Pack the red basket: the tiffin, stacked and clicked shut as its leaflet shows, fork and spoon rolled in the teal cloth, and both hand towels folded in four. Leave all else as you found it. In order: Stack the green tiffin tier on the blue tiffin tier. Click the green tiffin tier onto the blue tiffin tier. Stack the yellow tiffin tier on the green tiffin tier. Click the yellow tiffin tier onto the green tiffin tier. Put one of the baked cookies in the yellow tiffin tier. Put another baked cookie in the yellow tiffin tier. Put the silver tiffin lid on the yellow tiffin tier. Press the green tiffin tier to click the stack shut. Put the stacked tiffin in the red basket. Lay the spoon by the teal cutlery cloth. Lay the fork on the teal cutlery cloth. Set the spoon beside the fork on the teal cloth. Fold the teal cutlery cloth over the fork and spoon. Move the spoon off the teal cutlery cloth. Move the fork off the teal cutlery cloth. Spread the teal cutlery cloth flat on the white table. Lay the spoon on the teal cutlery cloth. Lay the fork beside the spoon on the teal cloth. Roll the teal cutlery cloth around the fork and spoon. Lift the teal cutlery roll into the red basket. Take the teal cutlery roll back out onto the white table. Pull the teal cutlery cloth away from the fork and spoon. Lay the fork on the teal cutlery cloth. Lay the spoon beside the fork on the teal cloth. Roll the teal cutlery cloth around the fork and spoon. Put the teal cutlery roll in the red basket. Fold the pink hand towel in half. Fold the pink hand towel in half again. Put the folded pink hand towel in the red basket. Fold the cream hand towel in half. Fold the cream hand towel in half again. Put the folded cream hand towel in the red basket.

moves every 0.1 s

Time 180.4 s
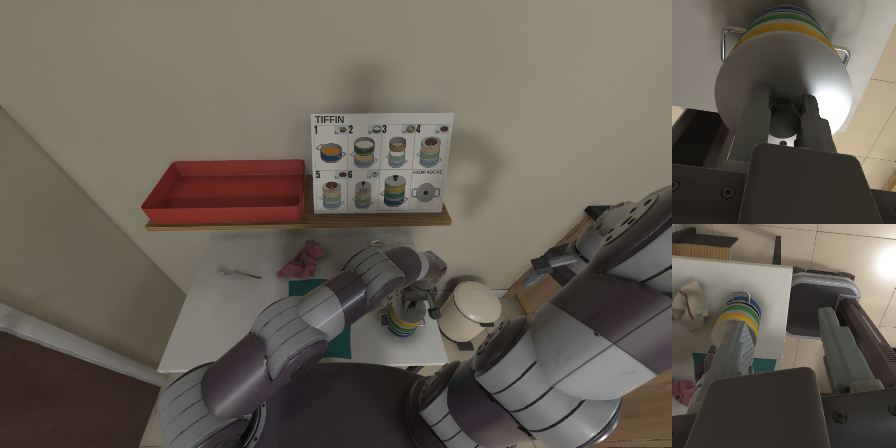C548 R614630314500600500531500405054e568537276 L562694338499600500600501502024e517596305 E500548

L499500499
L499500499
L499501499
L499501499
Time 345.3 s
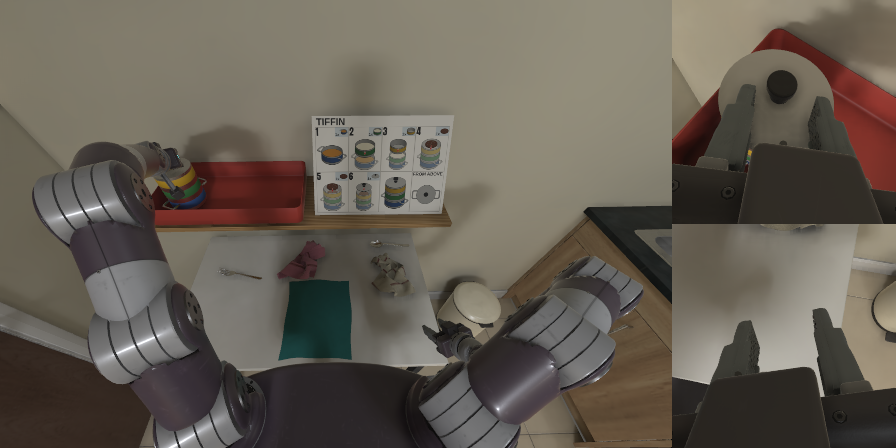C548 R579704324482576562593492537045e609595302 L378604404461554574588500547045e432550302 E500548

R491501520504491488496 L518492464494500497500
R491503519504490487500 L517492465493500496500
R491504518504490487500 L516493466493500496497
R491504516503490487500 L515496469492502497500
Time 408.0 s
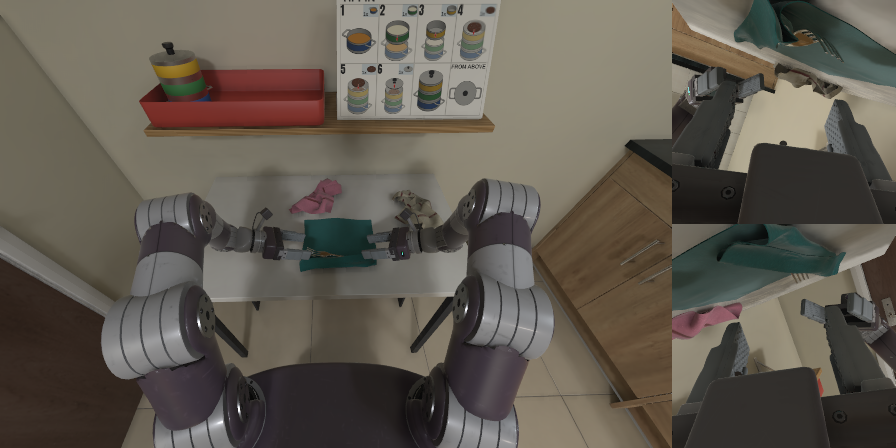C548 R523654366412543518473485405063e566570322 L479653366588543520471516594074e438573315 E500548

R493504493508483498500 L507504493509516502500
R493504493508484498500 L507504493509516503500
R494504493507486498500 L506504494507515502500
R496503495506489498500 L503502496505511501500
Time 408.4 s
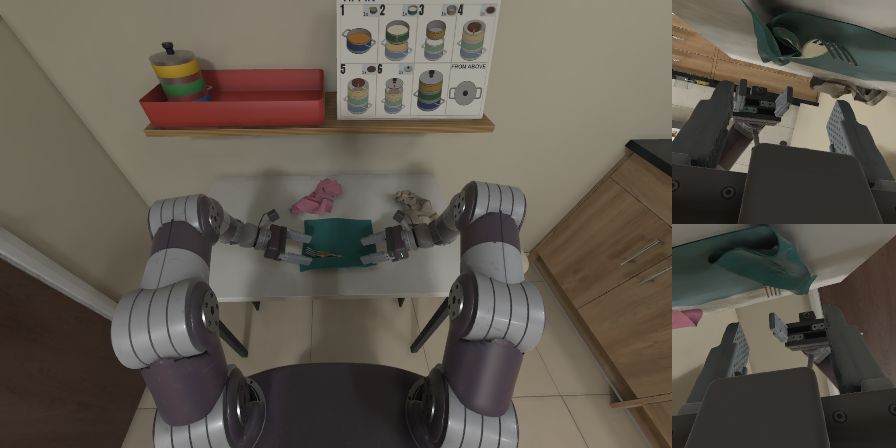C548 R520656363411545502495496400063e565573324 L482655364589545505493503600077e440576319 E500548

R498501497504493499500 L502501497503507501500
R499500498
hold
hold
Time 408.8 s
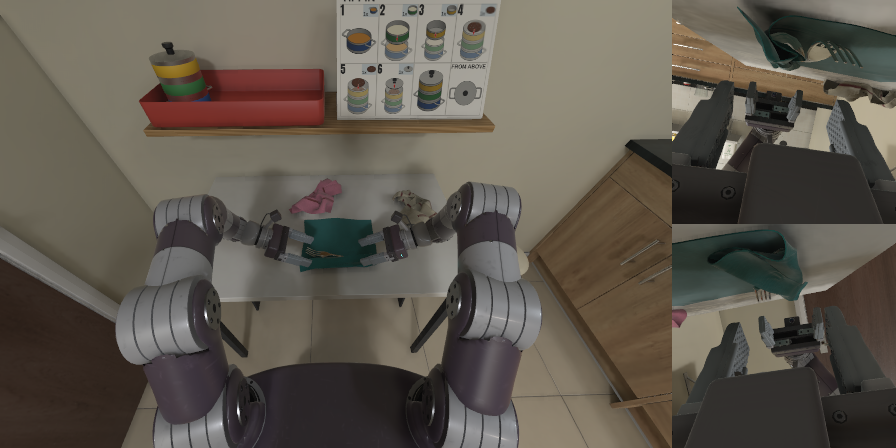C548 R520657363411546498502500400063e564574325 L482656363589546500499501600077e440577319 E500548

L500500500500500500503
R499500500 L502501501
R498502500 L504503502501499500504
R497505501 L506505503
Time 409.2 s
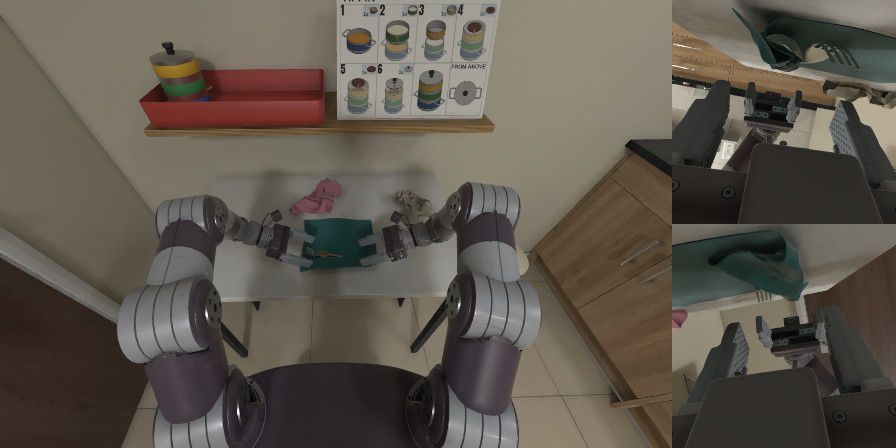C548 R520657363411546499502500400063e564574325 L483656364589546500499501600082e441578320 E500548

R497508501500500500497 L507508503
R497509500 L507509503
R496509500 L507510502
R496510500 L507510500501500499500
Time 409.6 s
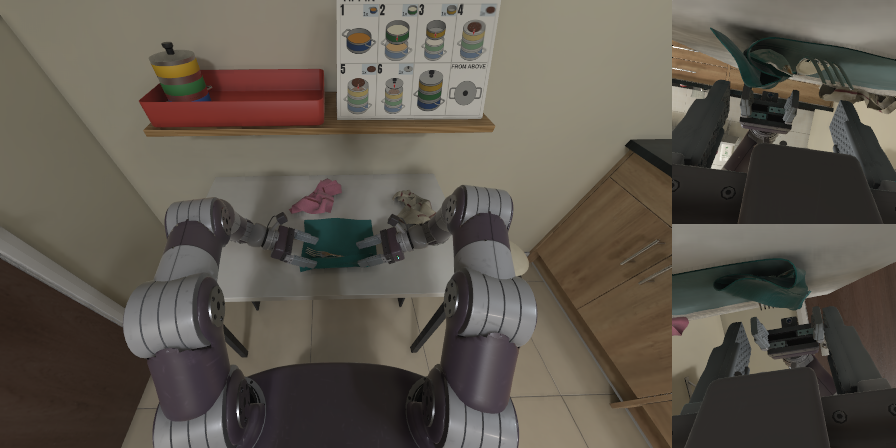C548 R518661363411546498502500400060e563577327 L486660365589546501498500600082e442581322 E500548

R497511499 L506511499501500499503
R498509499 L504509499
R498506499 L503506499
hold
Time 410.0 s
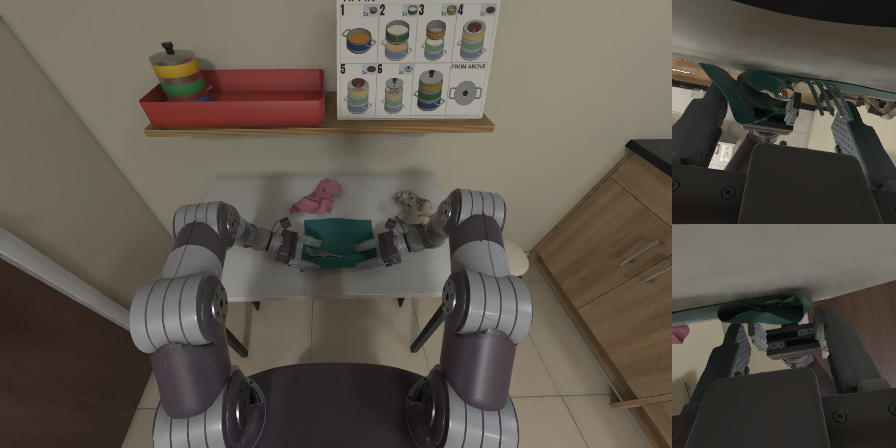C548 R517665363411546498502500400060e563580328 L488664365589545502499499600085e443584323 E500548

hold
hold
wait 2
R500500500 L500500500
R500501500 L500501500
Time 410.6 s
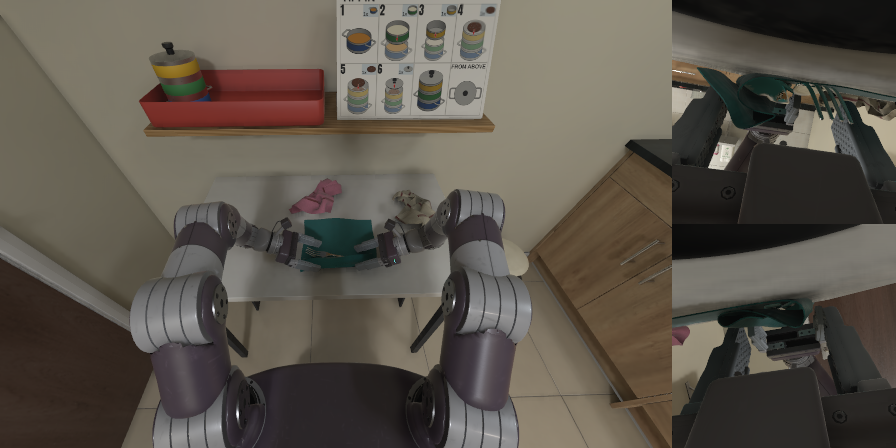C548 R517666364411546498502500400060e563581328 L488665366589545502498499600085e443585323 E500548

R500502499 L500501499
L500501499
R500501499 L500502499
R500501499 L500502499
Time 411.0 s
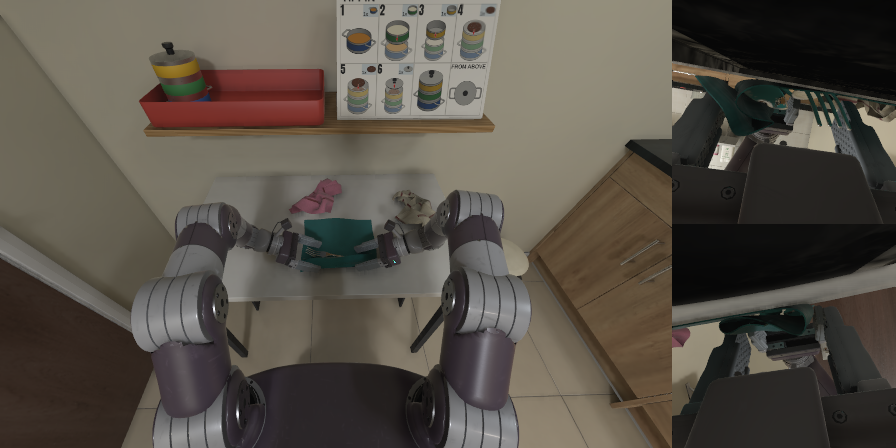C548 R517667363411546498502500400060e563581329 L488666366589545502499499600085e443585324 E500548

R500502499 L500502499
R500502499 L500501499
R500502499 L500501499
R500501499 L500502499
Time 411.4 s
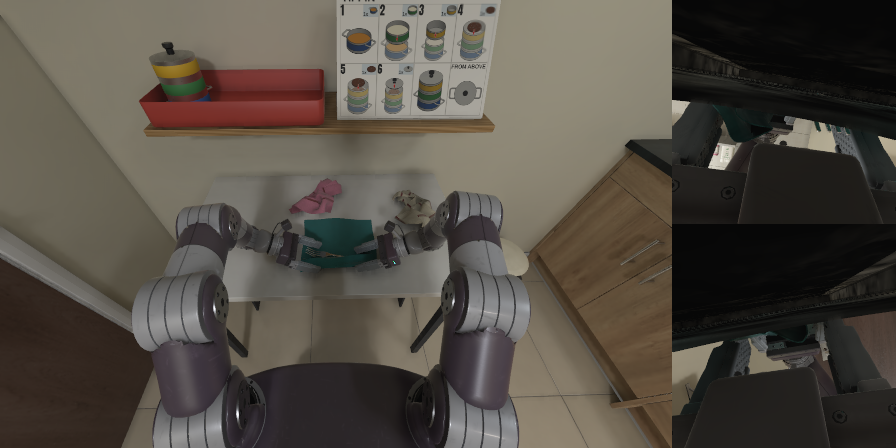C548 R517667364411546499502500400060e563582329 L488667366589545502499499600085e443586324 E500548

R500499499 L500499499
hold
hold
hold
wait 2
